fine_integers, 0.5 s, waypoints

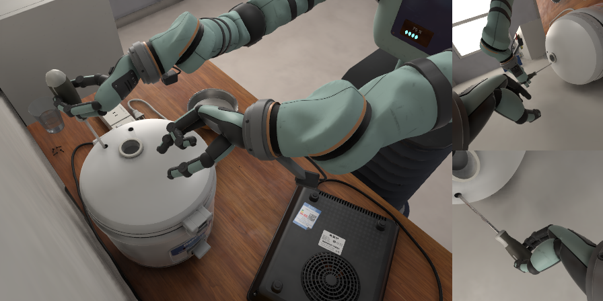R 766 -269 397, 63 -76 -15, 76 65 -9, 23, tips 14 20 105, 20 55 106, 5 55 106. L 724 -47 427, 85 -25 -47, 28 96 0, 15, tips 13 -20 104, 13 -59 105, 5 -37 62. Camera 833 185 778, -39 -45 -80, -76 65 1
76648,-26910,39699,6780,16404,-7160,2316,1356,1964,10456,1966,5546,10554,521,5535,10557,72439,-4691,42654,2938,20426,-1765,1536,1285,-1991,10438,1259,-5895,10504,505,-3678,6249

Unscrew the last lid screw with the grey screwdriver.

77297,-26263,39730,9847,15068,-10539,847,1501,3671,9960,1907,4533,10266,554,4949,10314,72384,-4521,42680,2937,20422,-1768,1511,1296,-1987,10440,1242,-5918,10505,499,-3675,6276
